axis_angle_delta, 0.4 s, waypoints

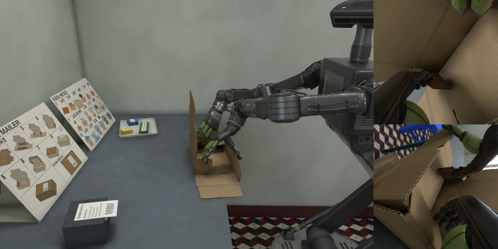R 600 -108 63, 63 -2 -78, -5 100 -6, 54, tips 16 12 124, 19 84 125, 4 77 124, -13 77 122, -27 78 109. L 521 88 55, -10 43 -90, -98 -19 2, 96, tips 14 23 117, 23 -117 118, 2 -116 119, -12 -117 115, -28 -114 95. Base. Camera 609 1115 605, 5 -93 -36, -100 -4 -2

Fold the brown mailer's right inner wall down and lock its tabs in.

right position: -0.8 0.6 5.6; rotation: 0.72 0.63 -0.29 10.3; gripper: 5.4; thumb: 0.0 0.0 0.0; index: 0.0 -0.3 0.0; middle: 0.0 0.3 0.0; ring: 0.0 0.1 0.0; little: 0.0 0.1 0.0
left position: -0.2 0.0 -0.6; rotation: 0.09 0.93 -0.35 2.3; thumb: 0.0 0.0 0.0; index: -1.1 1.4 0.4; middle: 2.0 -0.3 -0.3; ring: 0.0 -0.1 0.0; little: 0.0 0.1 0.1
base: 0.0 0.0 0.0
